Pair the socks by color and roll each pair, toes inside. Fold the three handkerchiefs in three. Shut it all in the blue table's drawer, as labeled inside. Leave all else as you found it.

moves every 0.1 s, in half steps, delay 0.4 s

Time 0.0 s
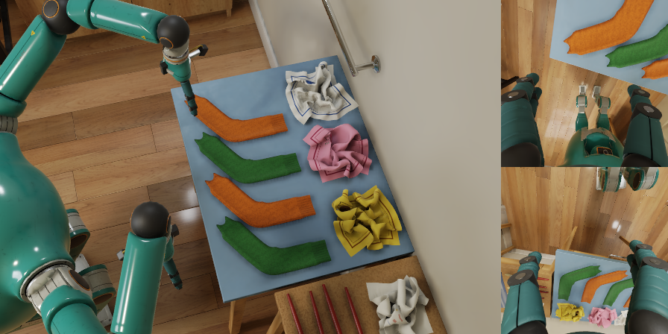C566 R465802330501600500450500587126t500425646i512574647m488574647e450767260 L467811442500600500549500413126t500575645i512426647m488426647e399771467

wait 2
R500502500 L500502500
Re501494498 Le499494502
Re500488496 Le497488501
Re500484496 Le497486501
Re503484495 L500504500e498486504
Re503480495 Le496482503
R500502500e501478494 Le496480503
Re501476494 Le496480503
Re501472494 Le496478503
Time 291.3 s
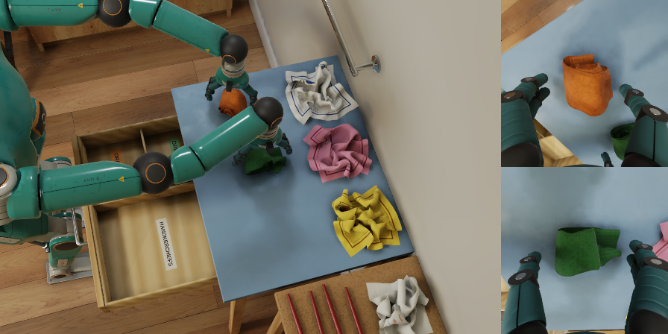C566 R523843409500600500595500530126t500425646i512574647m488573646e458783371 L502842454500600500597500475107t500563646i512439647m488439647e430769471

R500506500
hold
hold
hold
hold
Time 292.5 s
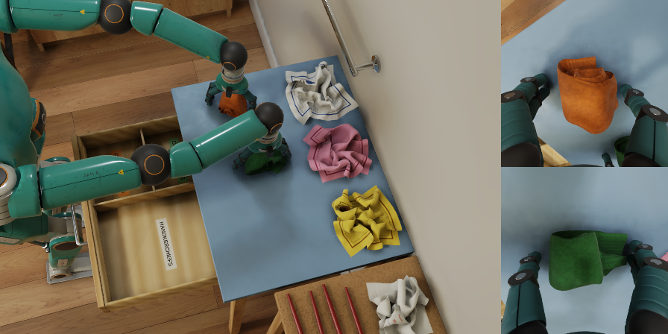C566 R523849409499600499595501530126t500425646i512574647m488573646e457784376 L502848454500600500597500475108t500563646i512438647m488438647e430774470

Rt500509500i500489500m500489500 Lt500492500i500512500m500512500
Rt500507500i500489500m500488500 L500504500t500494500i500512500m500512500
Rt500506500i500489500m500488500 Lt500494500i500512500m500512500
Rt500506499i500489500m500489500 Lt500493500i500512500m500512500
Rt500506499i500489500m500488500 Lt500492500i500512500m500512500
Rt500507500i500489500m500488500 Lt500492500i500512500m500512500
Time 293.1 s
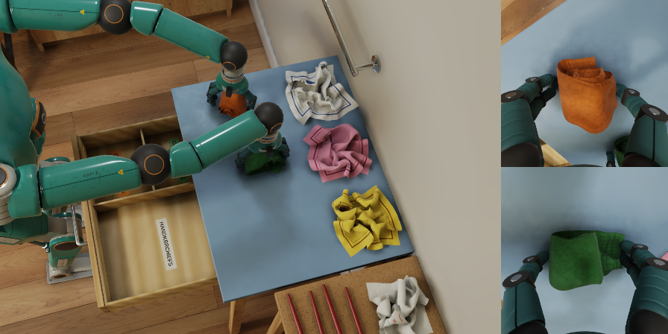C566 R523849409499600499595501530101t500439646i512558647m488557647e457784376 L502848454500600500597500475084t500553646i512450646m488451646e430774470

Rt500509500i500488500m500488500 Lt500492500i500512500m500511500
Rt500510500i500488500m500488500 Lt500489500i500505500m500505500
Rt500510500i500490500m500495500 Lt500488500i500505500m500504500
Rt500509500i500495500m500495500 Lt500499500i500501500m500501500
Rt500511500i500496500 Lt500497499i500506499m500506499
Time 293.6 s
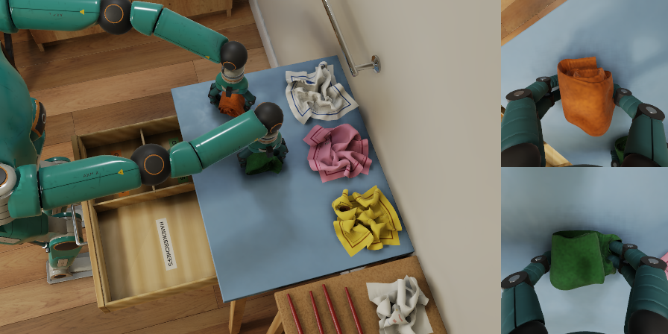C566 R523849409499600499595501530077t500448646i512543647m488541647e457784376 L502848454500600500597500475061t500543646i512464646m488466646e430774470

Rt500501500i500498500m500498500 Lt500494499i500509499m500509499
Rt500503499i500494499m500495499 Lt500492499i500509499m500509499
Rt500506498i500491498m500491498 Lt500492499i500507499m500507499
Rt500509498i500491498m500491498 Lt500493498i500506499m500506499
Rt500508499i500493499m500493499 Lt500495499i500504500m500504500
